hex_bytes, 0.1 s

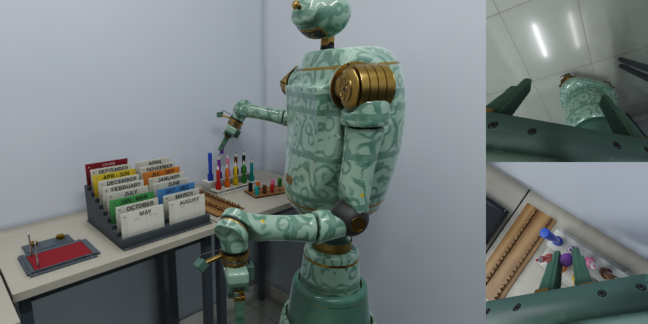R -105 327 1708, -49 87 3, 6 0 100, 17. L -23 547 793, 0 100 0, -18 0 98, 110. Base. Camera 1321, 0 23 97, 100 1 0

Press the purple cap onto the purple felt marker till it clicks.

838817820800800800FFE800800800800800800000800800800
